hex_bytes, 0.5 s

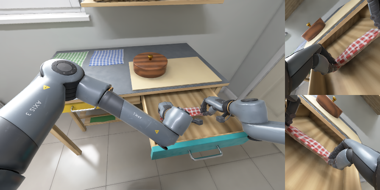R 320 488 363, -2 99 14, -21 -14 97, 0, tips 17 39 123, 24 53 125, 6 51 124, -14 43 56. L 119 494 338, -1 99 14, 9 14 -99, 0, tips 16 -37 124, 24 -51 125, 6 -49 124, -14 -43 56. Base. Head 0 45. Camera 1218, 0 71 71, 100 0 0

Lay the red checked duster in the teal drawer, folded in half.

8106A09008248097E9FFF80080080080080080080080080080080080081696B9097CF7FE801FFF800800800800800800800800800800800800800800800800800
